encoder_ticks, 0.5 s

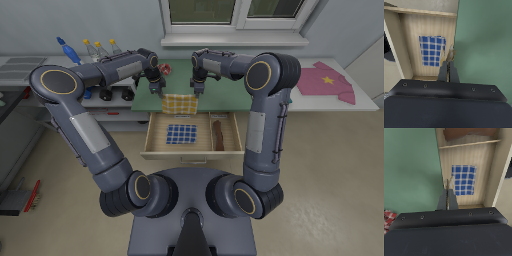R joints -23 49 -2 72 -18 64 -60, 561 -29 940, 5 5 -100, -100 0 -5, 3. L joints 15 44 36 79 -45 71 -60, 561 175 940, 5 -5 -100, 100 -1 5, 4. Torso joints 485. Base. Head 0 60. Camera 40 1 1481, 49 0 -87, 0 -100 0
1790,2603,2031,2862,1847,2778,1360,3,2214,2548,2457,2943,1542,2856,1367,4,485,0,0,2048,2048,2733

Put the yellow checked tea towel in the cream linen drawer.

1807,2642,2029,2871,1845,2737,1360,2,2217,2589,2435,2949,1525,2818,1373,2,485,0,0,2048,2048,2733
